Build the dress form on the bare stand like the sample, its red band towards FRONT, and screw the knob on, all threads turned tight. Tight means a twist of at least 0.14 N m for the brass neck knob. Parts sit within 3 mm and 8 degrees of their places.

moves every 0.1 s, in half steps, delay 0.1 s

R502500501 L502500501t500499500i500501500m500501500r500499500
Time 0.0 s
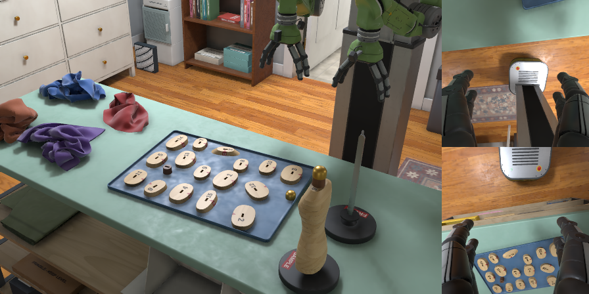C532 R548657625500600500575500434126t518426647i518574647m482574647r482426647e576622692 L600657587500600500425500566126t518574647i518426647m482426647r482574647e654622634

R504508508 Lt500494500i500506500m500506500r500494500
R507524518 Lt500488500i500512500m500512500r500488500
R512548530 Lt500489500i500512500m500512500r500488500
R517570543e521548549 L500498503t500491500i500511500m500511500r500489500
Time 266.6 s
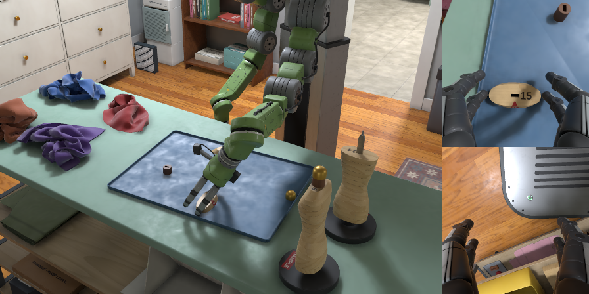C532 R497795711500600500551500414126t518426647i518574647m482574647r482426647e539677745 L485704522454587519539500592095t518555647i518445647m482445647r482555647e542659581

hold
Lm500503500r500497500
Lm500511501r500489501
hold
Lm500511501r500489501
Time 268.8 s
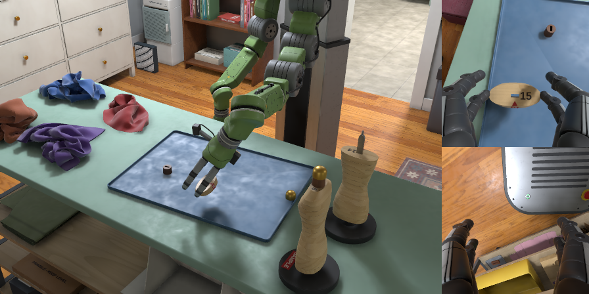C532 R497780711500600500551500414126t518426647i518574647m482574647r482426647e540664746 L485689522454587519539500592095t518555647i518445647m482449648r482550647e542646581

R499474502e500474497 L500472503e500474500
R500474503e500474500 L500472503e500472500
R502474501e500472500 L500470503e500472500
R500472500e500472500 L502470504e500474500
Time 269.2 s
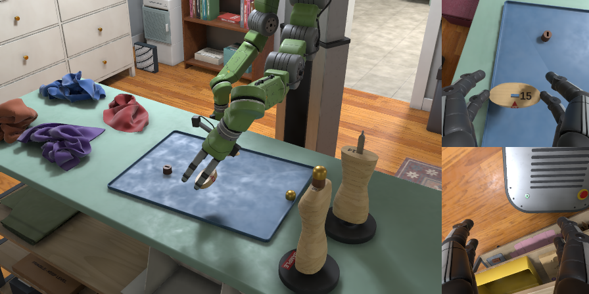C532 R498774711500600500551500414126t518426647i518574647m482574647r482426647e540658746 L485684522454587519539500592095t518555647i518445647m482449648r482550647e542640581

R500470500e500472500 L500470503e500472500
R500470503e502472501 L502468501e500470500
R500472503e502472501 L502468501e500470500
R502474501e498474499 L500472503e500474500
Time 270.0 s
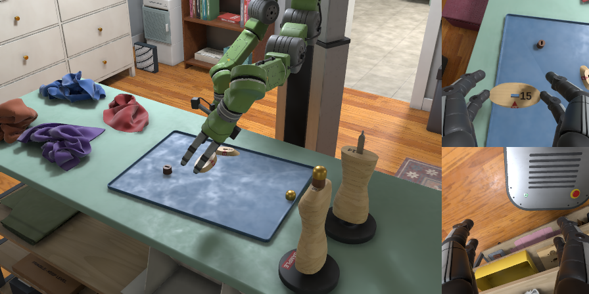C532 R497762711500600500551500414126t518426647i518574647m482574647r482426647e540646746 L485671522454587519539500592095t518555647i518445647m482449648r482550647e542628581

R500474500e498474499 L500472503e500474500
R499474502e498474499 L500472503e500474500
R500474503e500474497 L500472503e500474500
R502474501e500474500 L502472504e500474500
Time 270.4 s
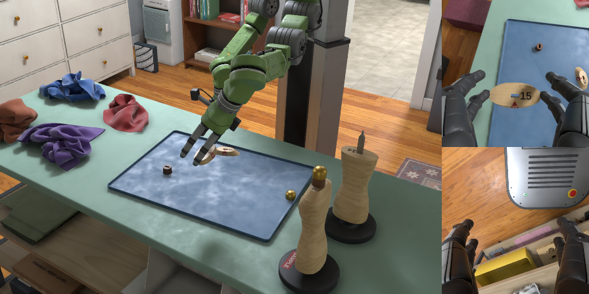C532 R497756711500600500551500414126t518426647i518574647m482574647r482426647e540640746 L485665522454587519539500592095t518555647i518445647m482449648r482550647e542622581

R502472501e500474503 L503470502e500472500
R500474503e498474499 L502472501e500474500
R500476503e500474497 L500472503e500474500
R500474500e500474500 L500470503e500474500
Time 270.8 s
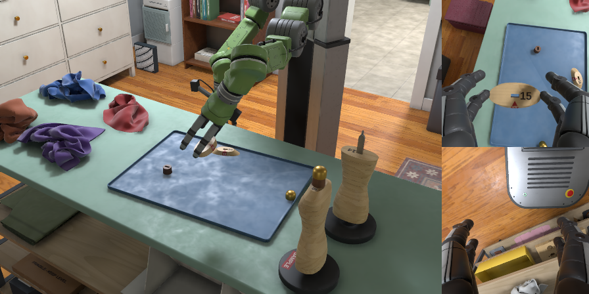C532 R497750711500600500551500414126t518426647i518574647m482574647r482426647e540634746 L485660522454587519538500592095t518555647i518445647m482449648r482550647e542616581

R500476500e500476500 L500472503e500476500
R500476503e500476500 L500474503e500476500
R500474503e501476498 L500474503e500474500
R502474501e500474500 L500472503e500474500
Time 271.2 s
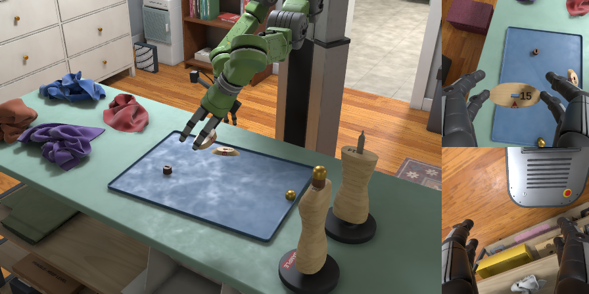C532 R497745711500600500551500414126t518426647i518574647m482574647r482426647e540629746 L485654522454587519539500592095t518555647i518445647m482449648r482550647e542610581

R502476501e500476500 L500472503e500476500
R500476503e501476498 L502474504e500476500
R500474503e501476498 L502472504e500474500
R502474501e500474500 L500472503e500474500
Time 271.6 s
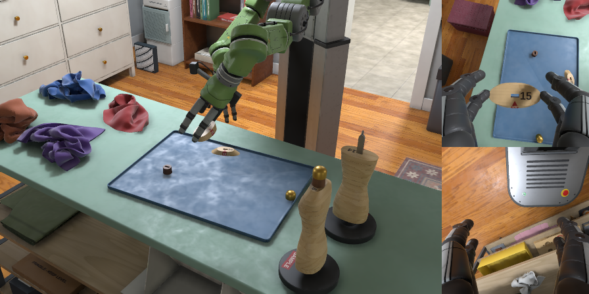C532 R497739711500600500551500414126t518426647i518574647m482574647r482426647e540623746 L485649522454587519539500592095t518555647i518445647m482449648r482550647e542605581

R502476501e498476499 L500472503e500474500
R500474503e500476497 L500472503e500474500
R499474502e500476497 L500474503e500476500
R499476502e498476499 L500474503e500476500
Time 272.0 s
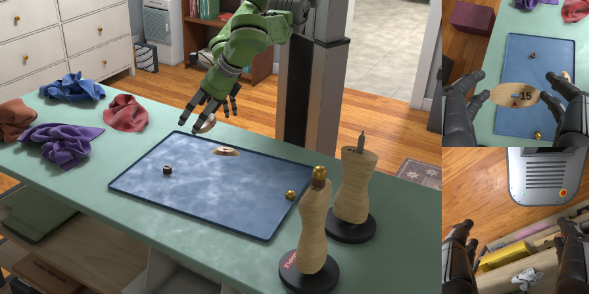C532 R497734711500600500551500414126t518426647i518574647m482574647r482426647e540618746 L485643522454587519539500592095t518555647i518445647m482449648r482550647e542599581

R502476501e500476500 L500474503e500476500
R502478501e500478500 L502476504e500478500
R500486503e497482498 L502484504e500480500
Re496490495 L500492503e500488500
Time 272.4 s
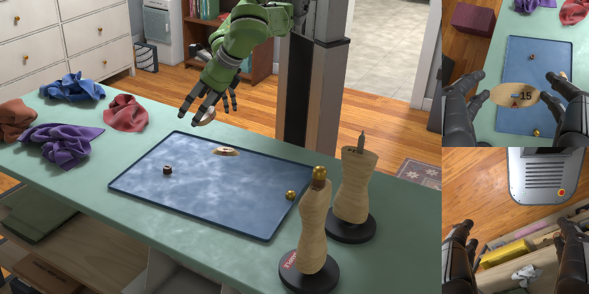C532 R497729711500600500551500414126t518426647i518574647m482574647r482426647e540612746 L485638522454587519539500592095t518555647i518445647m482449648r482550647e542594581

Re497496498 Le500496500
hold
hold
hold
L515488497500494500500
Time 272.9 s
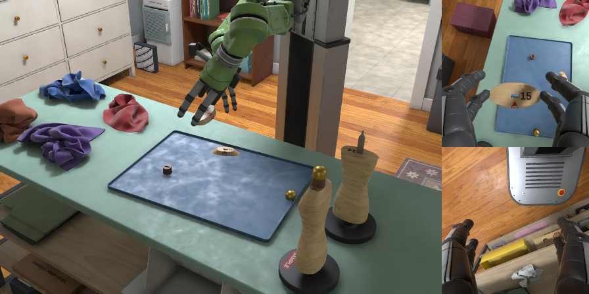C532 R497729711500600500551500414126t518426647i518574647m482574647r482426647e539611745 L485638522454587519539500592095t518555647i518445647m482449648r482550647e542593581

L533480487500486500500
L554472479500476500500
L569468472500468500500
L576468470500466500500
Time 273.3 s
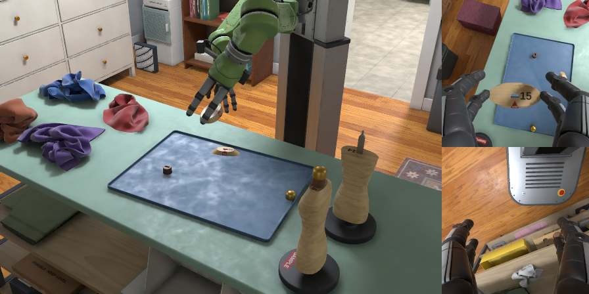C532 R497729711500600500551500414126t518426647i518574647m482574647r482426647e539611745 L491635518453587514528500596095t518555647i518445647m482449648r482550647e546593581

L578472471500466500500
L578474471500466500500
L576476473500466500500
L578480474500466500500
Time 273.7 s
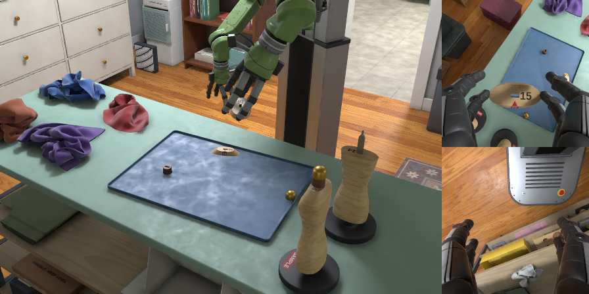C532 R497729711500600500551500414126t518426647i518574647m482574647r482426647e539611745 L508629511450587501502500600095t518555647i518445647m482449648r482550647e555593583

L581484477500466500500
L583486478500466500500
L583488478500466500500e530510508
L583492481498466499500e530512508
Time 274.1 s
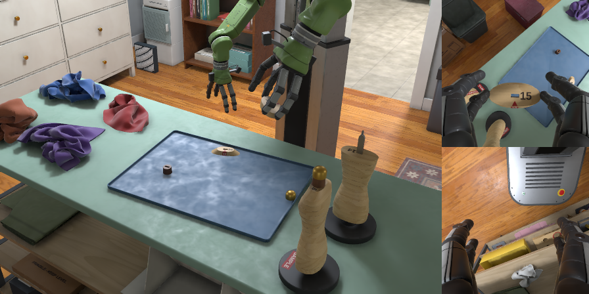C532 R497729711500600500551500414126t518426647i518574647m482574647r482426647e539611745 L526625504451586488476500597095t518555647i518445647m482449648r482550647e563594585

L583496481498466499500e530510508
Re500498500 L583500483500464500500e530510508
L585502485501464498500
L585504485500466497500
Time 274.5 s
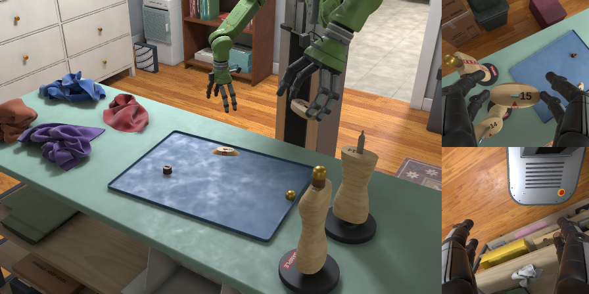C532 R497729711500600500551500414126t518426647i518574647m482574647r482426647e540611745 L545625499456586476451499587095t518555647i518445647m482449648r482550647e569597587

L585508488498466499500
L586512490500466500500
L585514492500466500500
L569518495498472499500
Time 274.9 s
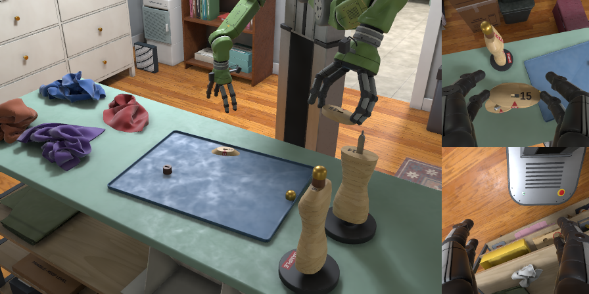C532 R497729711500600500551500414126t518426647i518574647m482574647r482426647e540611745 L564627495464587466430499572095t518555647i518445647m482449648r482550647e575598589

L550522498498480499500
L526520500498488499500
L510516500
L502508501
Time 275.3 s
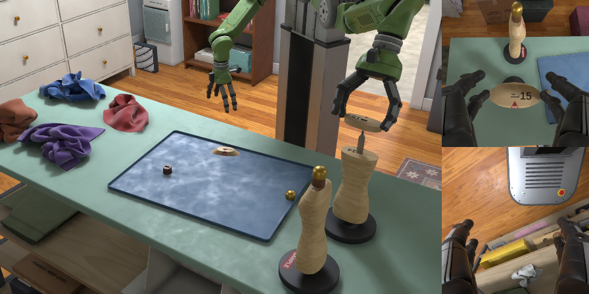C532 R498729711500600500551500414126t518426647i518574647m482574647r482426647e540611745 L576632494470586460420500559095t518555647i518445647m482449648r482550647e579601591

L500502503
hold
hold
L498498503504498498500
